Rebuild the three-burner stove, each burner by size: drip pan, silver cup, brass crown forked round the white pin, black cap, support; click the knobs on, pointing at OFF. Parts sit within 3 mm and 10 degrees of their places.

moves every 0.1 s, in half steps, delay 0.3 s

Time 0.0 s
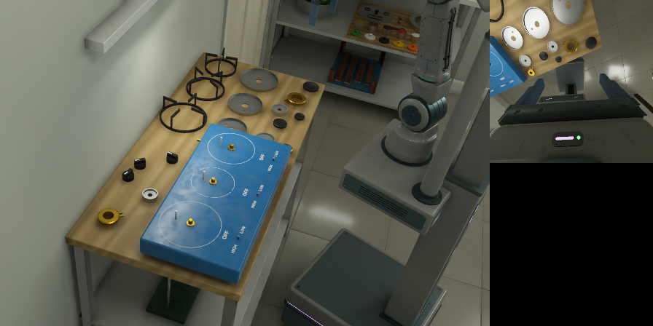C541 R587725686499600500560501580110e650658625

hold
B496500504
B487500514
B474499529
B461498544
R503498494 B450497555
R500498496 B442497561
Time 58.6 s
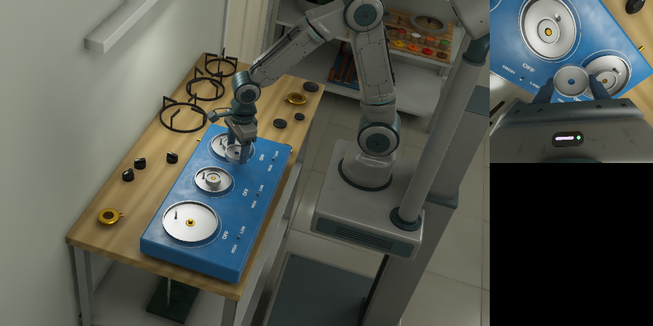C541 R523782570500600500454500589067e586664585

R440500378
R440500378
R441500382
R448500394
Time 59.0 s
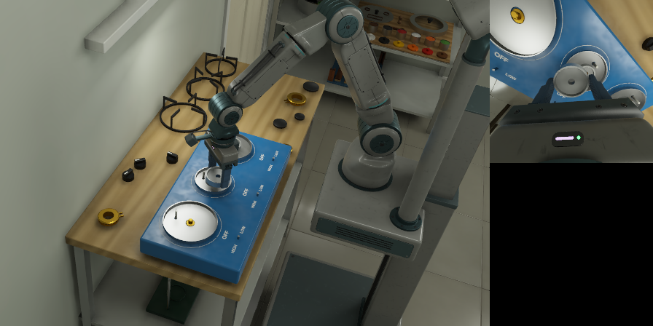C541 R510782544501600500454500589067e573672577

R458504414
R471514443
R483524468
R493524487
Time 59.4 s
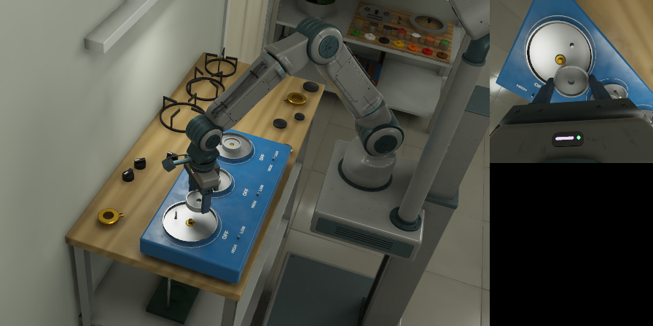C541 R500782521501600500454500589067e562681566

R498516498
hold
R502502500
R500500500
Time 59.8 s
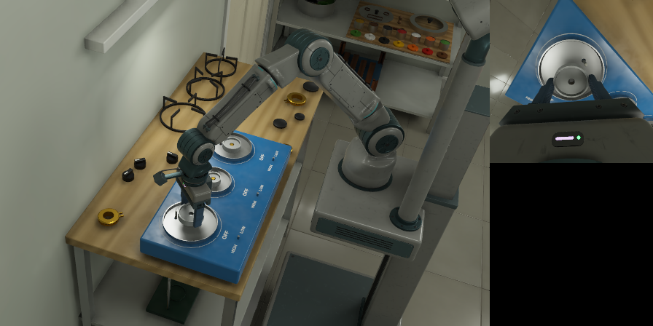C541 R498786517500600500454500589067e559685563

hold
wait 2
R502500500
R500504500
R500506500498502502500
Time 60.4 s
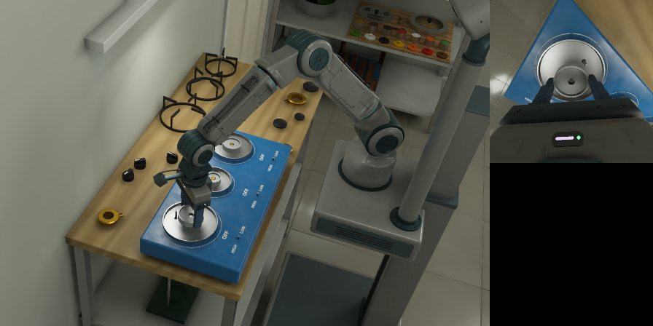C541 R498787517500600500453500589067e559685563

R500508500
R502508500500500500500
R500508500
R500508500
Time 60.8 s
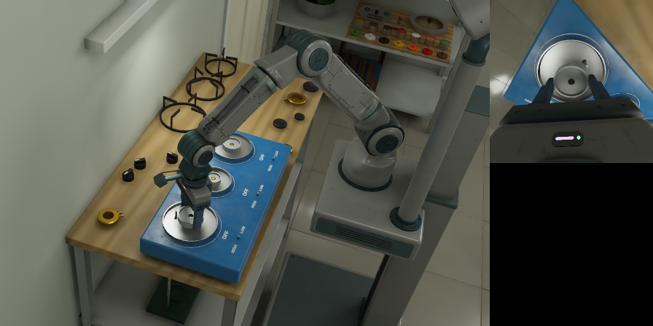C541 R498788517500600499454501589067e559685563

R500508500
R500510500
R500510500
R500506502
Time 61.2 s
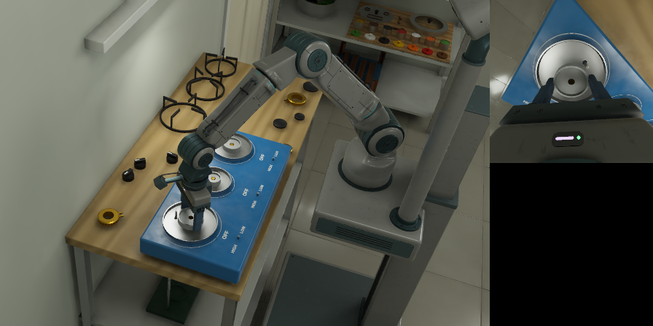C541 R498790517500600500454500589067e558686562

R502502502
hold
hold
hold
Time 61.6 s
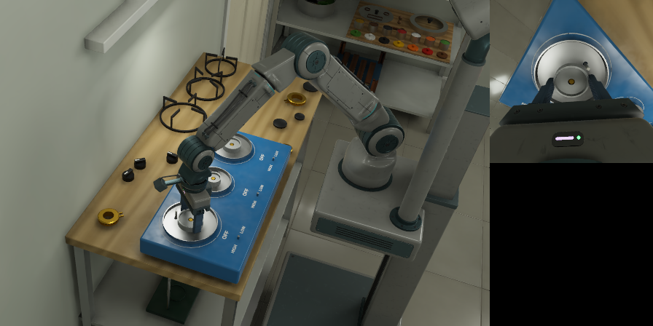C541 R498791517500600500454500589067e557686562

R500500500500500500512
hold
hold
hold
R500492500
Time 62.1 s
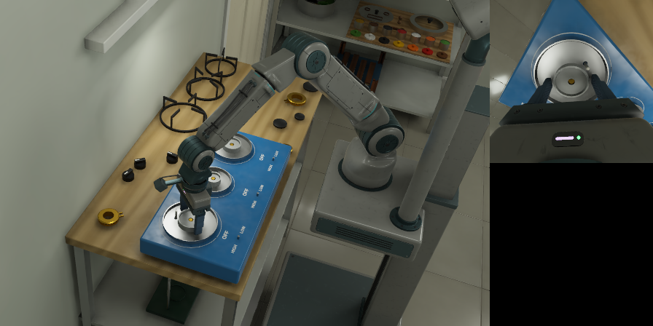C541 R498792517500600500454500589079e557686562

R500482500
R494472501500502502500
R484470502498506502500
R459476506497516506500
R428488513495528510500
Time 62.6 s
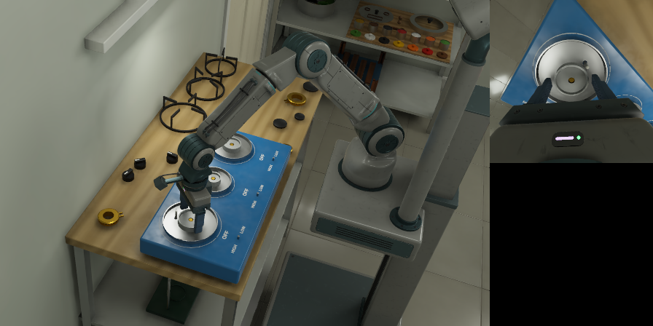C541 R498789517500600500454500589079e558686562

R398496518494540516500
R373500524496550520500
R361504527498556524500
R357512528500556524500
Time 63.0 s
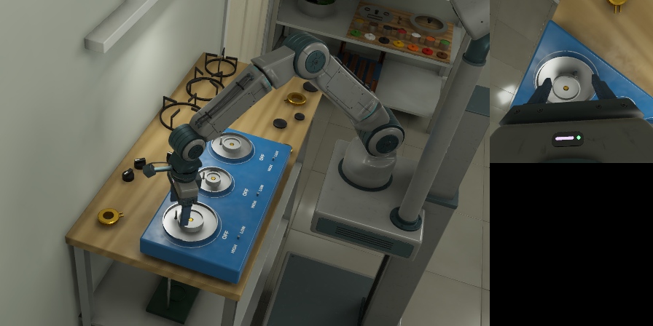C541 R487785519495600497467501595079e557686563

R367526527500552524500
R383544525502546520500
R412554520502536516500
R443558513503522512500
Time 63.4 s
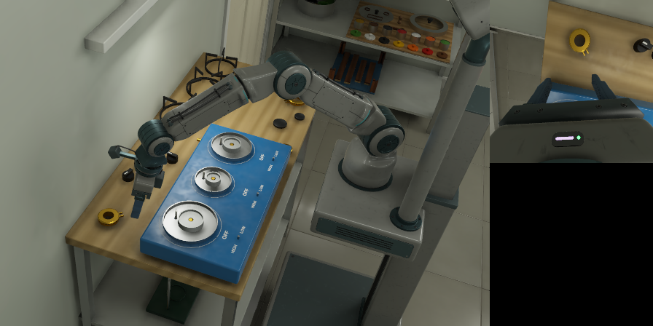C541 R455788525477597502510500600079e545704556

R471546507501512508500
R490528503
R496512500
hold
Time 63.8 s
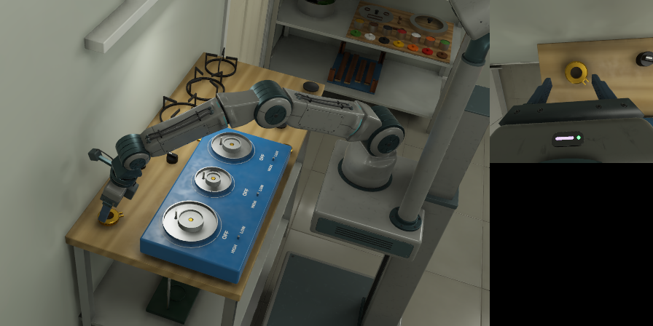C541 R442798527470595508528500596079e539720552

hold
hold
R502500502500498500490
R502502504500492500500
R499508508500484500500
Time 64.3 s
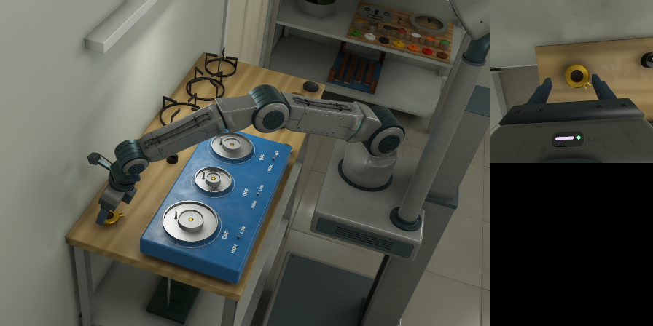C541 R441800527470595508529501596079e538721552

R499512512500476500500
R501518514500476498500
R501522512500478498500
R501526508500486498500
